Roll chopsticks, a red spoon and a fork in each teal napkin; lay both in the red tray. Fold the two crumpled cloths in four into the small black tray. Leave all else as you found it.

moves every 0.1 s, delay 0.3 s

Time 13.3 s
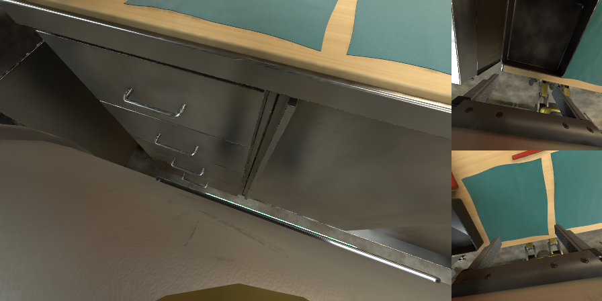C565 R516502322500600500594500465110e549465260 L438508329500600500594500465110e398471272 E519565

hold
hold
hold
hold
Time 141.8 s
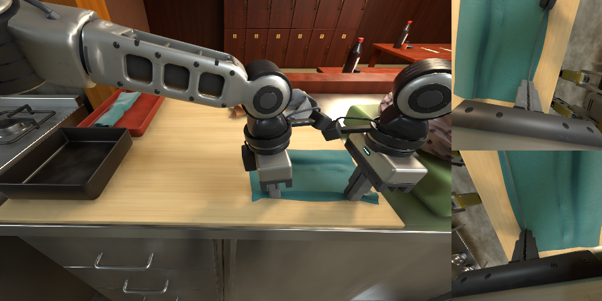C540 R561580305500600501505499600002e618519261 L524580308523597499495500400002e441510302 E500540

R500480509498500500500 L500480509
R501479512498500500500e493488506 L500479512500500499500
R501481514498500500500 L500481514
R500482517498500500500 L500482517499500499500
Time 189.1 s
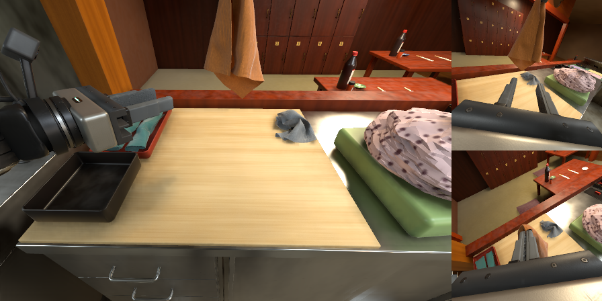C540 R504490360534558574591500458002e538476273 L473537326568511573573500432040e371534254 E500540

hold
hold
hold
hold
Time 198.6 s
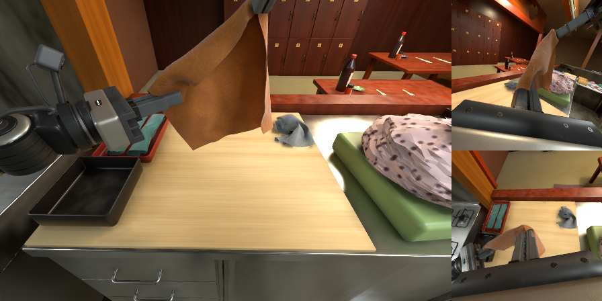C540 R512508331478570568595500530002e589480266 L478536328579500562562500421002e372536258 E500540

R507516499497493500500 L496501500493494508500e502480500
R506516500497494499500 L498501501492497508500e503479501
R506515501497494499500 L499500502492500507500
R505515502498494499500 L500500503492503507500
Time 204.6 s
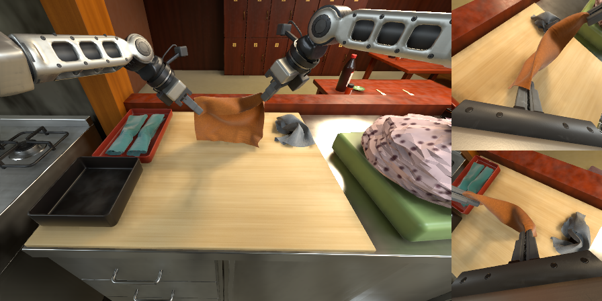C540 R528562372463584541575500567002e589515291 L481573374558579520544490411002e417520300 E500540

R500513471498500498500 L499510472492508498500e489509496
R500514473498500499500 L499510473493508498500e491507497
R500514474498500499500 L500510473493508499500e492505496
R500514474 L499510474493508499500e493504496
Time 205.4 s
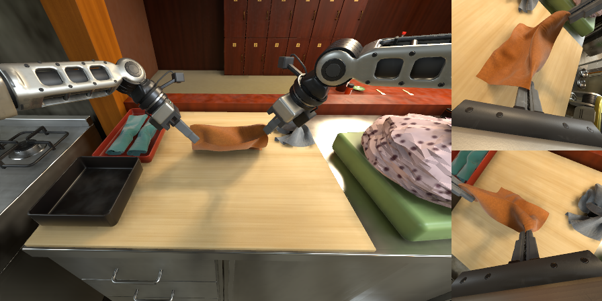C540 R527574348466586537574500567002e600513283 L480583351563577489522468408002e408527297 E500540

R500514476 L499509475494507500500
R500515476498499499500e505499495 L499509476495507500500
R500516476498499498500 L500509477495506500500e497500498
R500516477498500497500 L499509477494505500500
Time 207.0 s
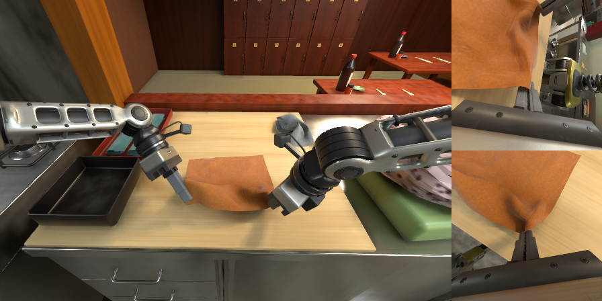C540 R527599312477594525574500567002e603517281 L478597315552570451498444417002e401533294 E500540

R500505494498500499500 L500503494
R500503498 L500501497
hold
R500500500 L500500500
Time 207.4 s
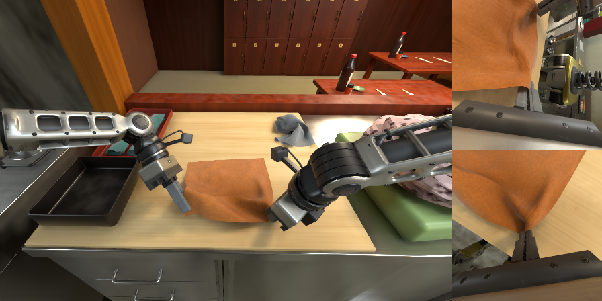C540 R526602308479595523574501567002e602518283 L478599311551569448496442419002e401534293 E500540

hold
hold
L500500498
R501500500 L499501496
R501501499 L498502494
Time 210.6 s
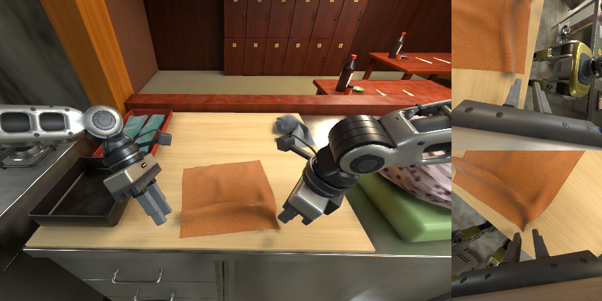C540 R532591306482598512556500583024e606512277 L466590305542585466495465406024e388525282 E500540

R499492513498485495500 L501493516511502507500e508486504
R498494516498485495500e486495510 L503495518510501507500e512485507
R497494518498485495500e484494511 L504496519509501507500
R497495519499486495500 L505497518509501507500
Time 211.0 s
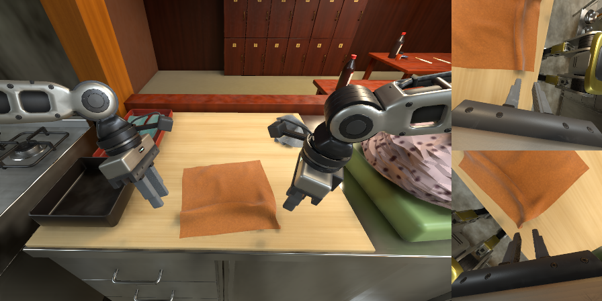C540 R533586310487599505539500592024e603510279 L466585311533592480495481402024e390518282 E500540

R496496519500488496500 L504498516508501506500
R497497515500491497500 L504498513506500505500
R498498509500494498500 L503499509503500503500
R499499504500497499500
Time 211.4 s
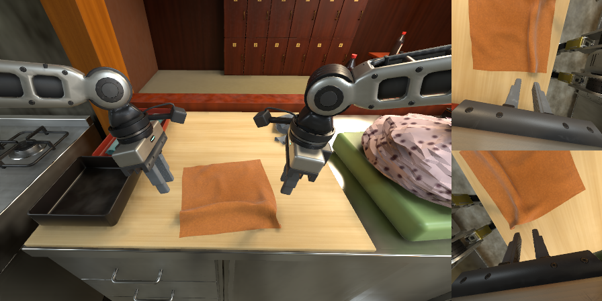C540 R531584318493600501519500598024e596508284 L468583319524597493495494400024e396513286 E500540

R500500502 L500500501
hold
hold
R498502496500499500500 L504502496501499501500
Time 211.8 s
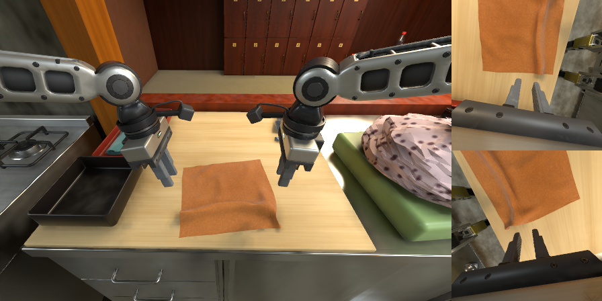C540 R531583320495600500513500599024e594508285 L469583321521598495495496400024e398512287 E500540

R495505492500497499500 L508505491501497503500
R492508487500495499500 L513508485502496505500
R490511483500494499500 L518511481502495506500e518489509
R488514482500493498500 L520514479501494506500e524488512
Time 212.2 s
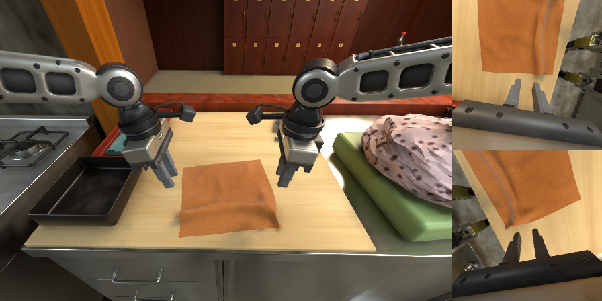C540 R530584319495600500512500599024e594508286 L470584319519598496497497400024e399511288 E500540

R488516482500492498500 L520515479501494506500
R489517484500493498500 L518517481501495507500
R490518487500494499500 L516518484500497507500
R492519489500495499500e487505508 L514519487499498506500
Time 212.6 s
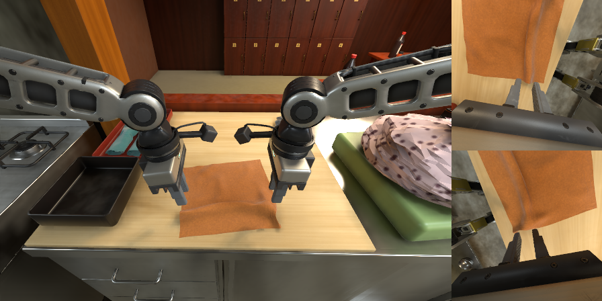C540 R525591311498600500500500600024e590509289 L479591310509600501506500400024e409507292 E500540

R493519492500496499500e488504507 L511519490499499505500
R496517495 L506517494
R499515498 L502515498
R500513500 L500513500
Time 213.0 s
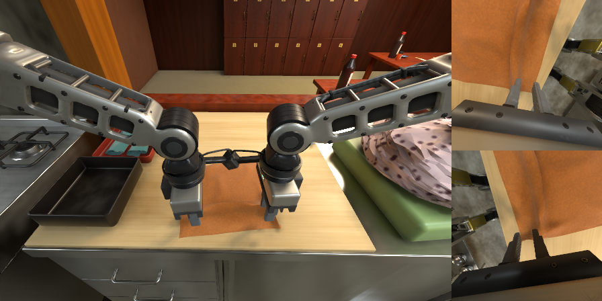C540 R521599307500600500493500600024e585511292 L484599304500600500508500400024e421508298 E500540

R500512500 L500512500
R500509501 L500509500
R500505501 L500506500
R500503500
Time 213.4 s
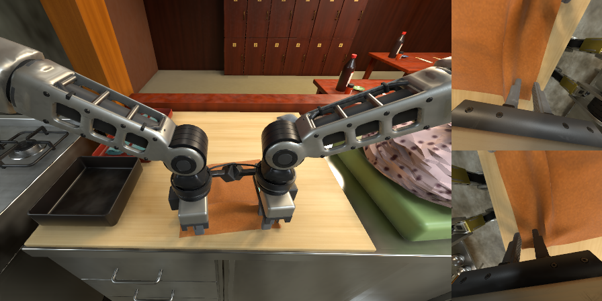C540 R521604306500600500493500600024e583515294 L485604304500600500508500400024e423511300 E500540

R500502500
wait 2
R500502500500500500494 L500502500500500500494
hold
R500502500500500500494 L500502501500500500494
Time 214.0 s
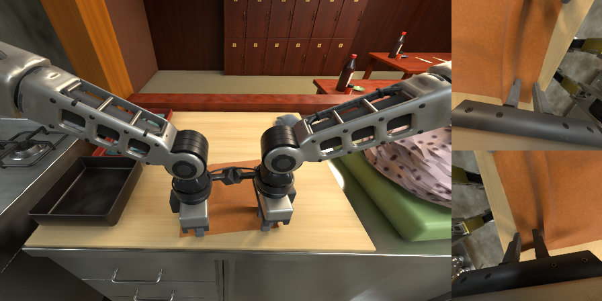C540 R521605307500600500493500600024e583515295 L485605304500600500508500400024e423512300 E500540

hold
R500502501500500500495 L500502501500500500496
hold
R501502500500500500497 L499502500500500500497
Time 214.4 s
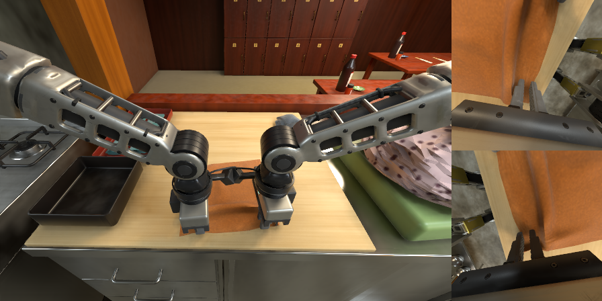C540 R521605307500600500493500600013e583515295 L485605304500600500509500400013e423512300 E500540

hold
hold
hold
hold
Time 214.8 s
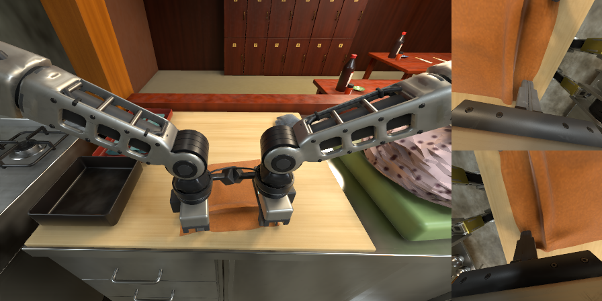C540 R521605307500600500493500600000e583515294 L485605304500600500509500400000e423512300 E500540

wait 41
R501502499 L500502498
R501502497 L500502496
R502502494 L500502494
R502502492 L501502492e504496500
R502502491 L501502490
R502501492 L501502490
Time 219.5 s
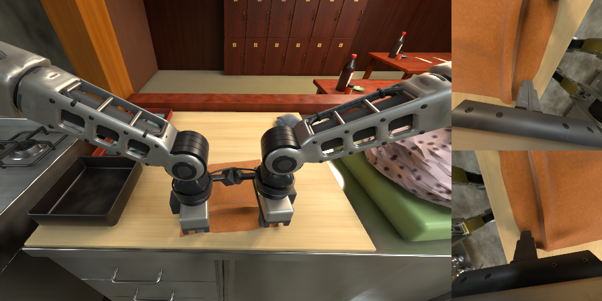C540 R521605305500600500493500600000e583515294 L485605303500600500509500400000e423512300 E500540

R502501493 L501501492
R501501495 L501501494
R501501497
hold
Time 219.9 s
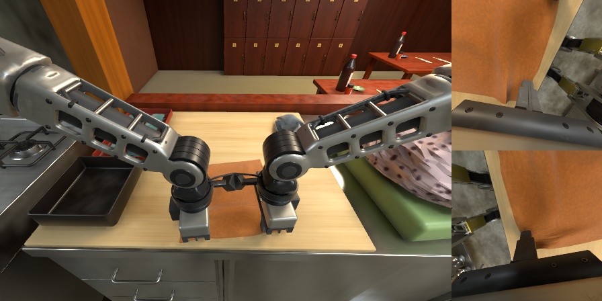C540 R522605302500600500493500600000e584515294 L485605299500600500509500400000e425510300 E500540

hold
hold
R500495500499500500535 L499496499500500500535
R500489501 L499489500
R500482503 L499482502
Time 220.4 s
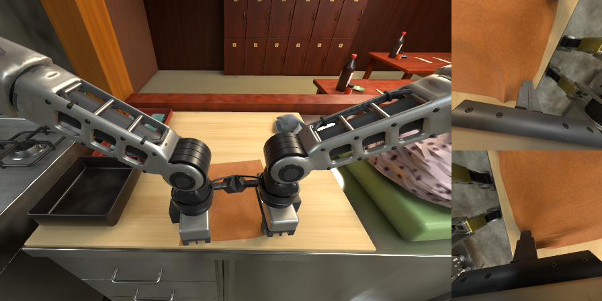C540 R522605302500600500493500600002e584515294 L485605299500600500509500400000e425510300 E500540

R499479505e501486495 L499479505
R499480512500499500500 L498479511
R498482521 L496482519499499500500
R497484534500499500500 L495484531
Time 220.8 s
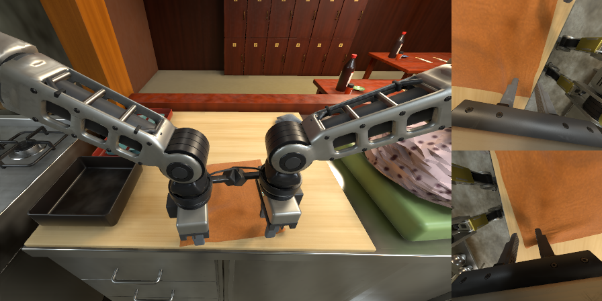C540 R521598303500600499493501600035e585511292 L485598300500600501508500400035e422507298 E500540

R497486544500498500500 L495486539500499500500
R497491546500498499500 L495490541e501502501
R496495543500498500500 L495495540500499500500
R495499540e483507509 L494499538
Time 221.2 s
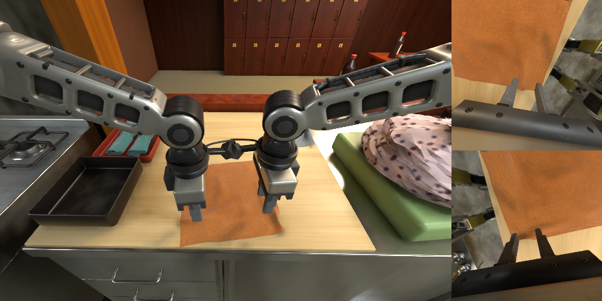C540 R521590319500600499491501600035e584511292 L483590314500600500510500400035e419507297 E500540

R495502539501499500500e481507509 L495503537501499500500
R496505536 L495505536
R496505533501499500500 L496505533500499501500
R496504526 L497504526
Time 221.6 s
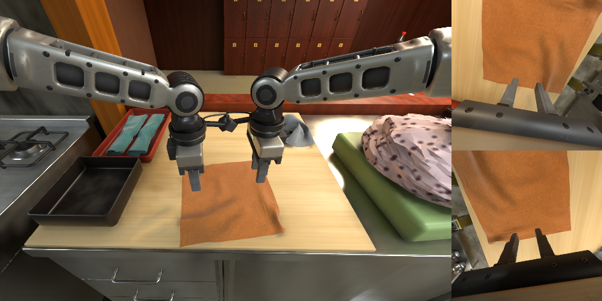C540 R519590334500600499489501599035e577514296 L481590329501600500511500401035e421510298 E500540

R498503517 L498503517
R499502508 L499501508
L500500503
hold
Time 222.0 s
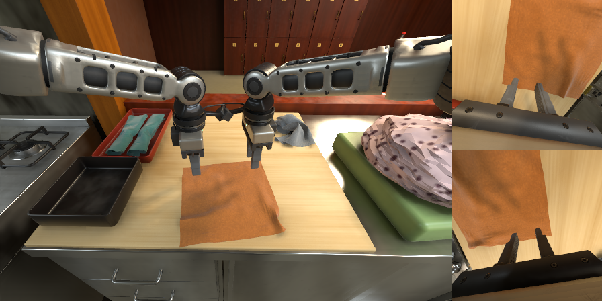C540 R518592345500600499488501599035e571519299 L480592340500600499512499401035e424515301 E500540

hold
R500505506 L499505505
R500510511500499500500 L497510511500499500500
R500515514 L496515514e506510504
R500517514 L496517514e507510504
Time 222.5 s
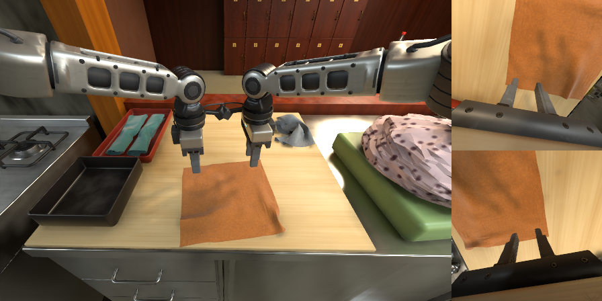C540 R518592346500600500488500599035e570520300 L480592341500600500512500401035e425516301 E500540

R500517509 L498517510e506509503
R500515504 L499515505
R500514501 L500513501
R500512501 L500513500
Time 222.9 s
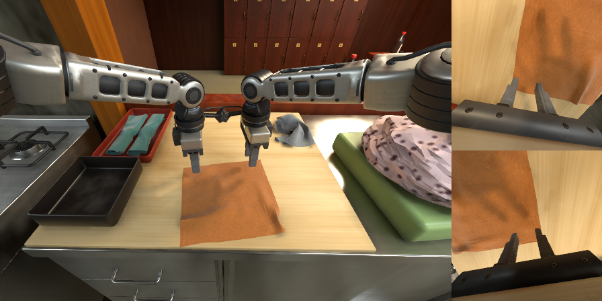C540 R518600352500600500487500599035e566525302 L479600347500600499513499401035e428520303 E500540

R500510501 L500510501
R500507501 L499507501
R500504500
L500502500
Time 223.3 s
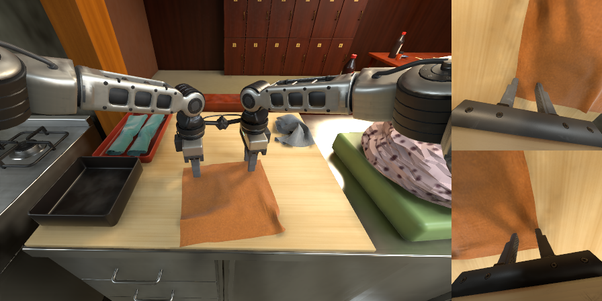C540 R518604353500600500487500599035e565528302 L479604347500600500513500401035e428523304 E500540

hold
hold
R500503500499500500495 L500502500500500500495
hold
R500503499500500500495
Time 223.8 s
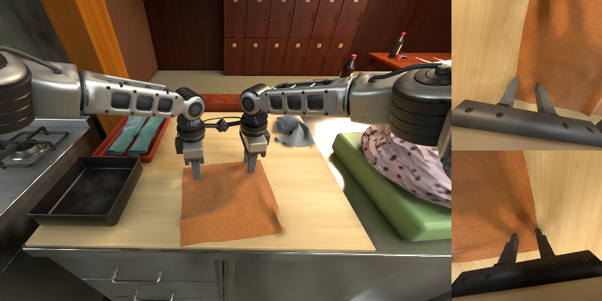C540 R518605353500600500487500599035e565529302 L479605348500600500513500401035e428523304 E500540

R500503499500500500495 L499502500500499500495
R500503499499500500495
L500502500500500500495
R500503499499500500495
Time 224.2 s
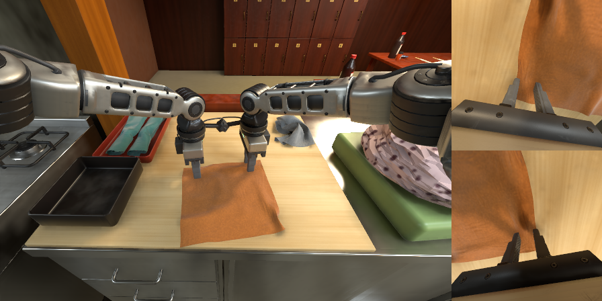C540 R518605353500600501487499599025e565529302 L479605348500600500513500401026e428523304 E500540

L500502500499500500495
R501503499500500499495
Re498497500 L500502500500500500495
R500503499499500500496
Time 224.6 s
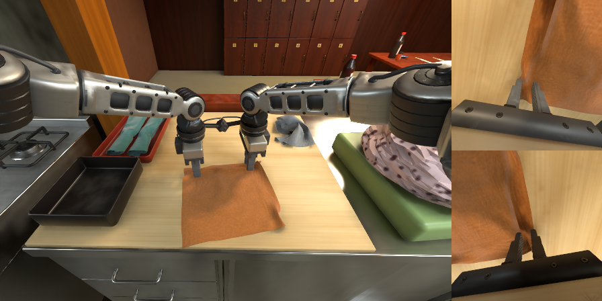C540 R518605353500600500487500599013e565529302 L479605348500600500513500401016e428523304 E500540

L499502500500500500497
R500503500499500500497
L499502500499500500497
R501503500500500500497
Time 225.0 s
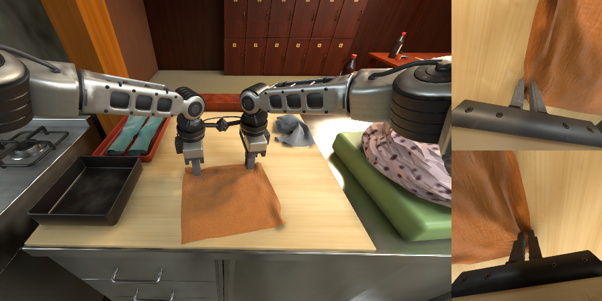C540 R518605353500600500487500599002e564528302 L479605348500600501513501401008e428523304 E500540

L499503500500500500497
hold
R501503500500500499504
L499503500499500501504
